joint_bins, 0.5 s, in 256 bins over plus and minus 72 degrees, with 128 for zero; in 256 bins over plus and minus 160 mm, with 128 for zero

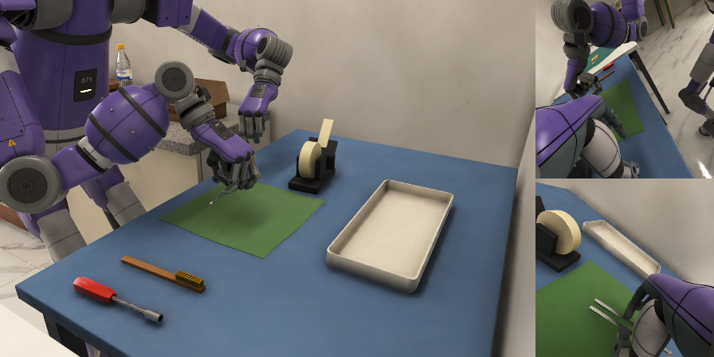R joints 45 8 -49 122 -7 -100 42, 415 26 54, 0 0 -100, 99 12 0, 6, tips 18 32 107, 18 60 108, 6 44 63, -10 42 56. L joints 11 63 2 130 88 -70 -49, 316 227 72, 0 0 -100, -18 98 0, 24, tips 15 -19 124, 15 -74 125, 6 -44 74, -10 -40 66. Torso joints 414. Base. Camera 848 -525 396, -49 76 -42, 84 54 0

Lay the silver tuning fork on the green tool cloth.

123 124 121 113 116 138 141 0 128 128 128 128 128 128 128 128 128 128 128 128 128 128 128 128 128 128 128 65 128 128 128 128 128 128 128 128 128 128 128 128 128 128 128 128
